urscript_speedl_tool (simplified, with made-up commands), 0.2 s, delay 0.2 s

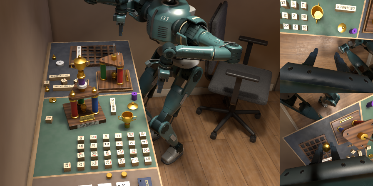R -75 949 1850, -2 100 0, -4 0 -100, 23. L 135 996 1376, -14 99 0, 2 1 100, 54. Base. Camera 1202, 2 60 80, 100 -4 0

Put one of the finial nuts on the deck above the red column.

right: speedl(in_tool([-0.001, 0.222, 0.040, 0.01, 0.00, -0.18]), a=5)
right: rq_move(255)
left: speedl(in_tool([0.000, 0.000, 0.000, 0.00, 0.00, 0.00]), a=5)
left: rq_move(130)
set_base([0.000, 0.000, 0.00])
